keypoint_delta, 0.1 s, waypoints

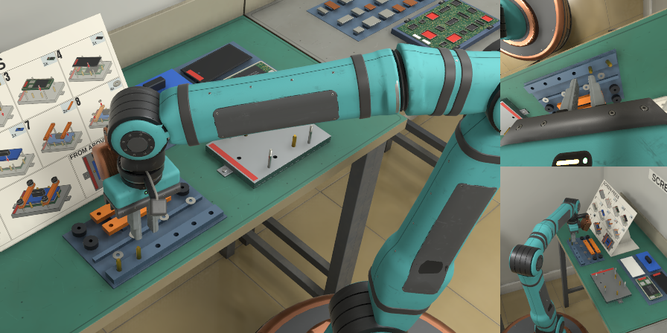R -114 911 819, 0 100 1, -81 1 -58, 20. Camera 984, 4 68 73, 100 -6 0

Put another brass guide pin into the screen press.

R490510485500501496500500496
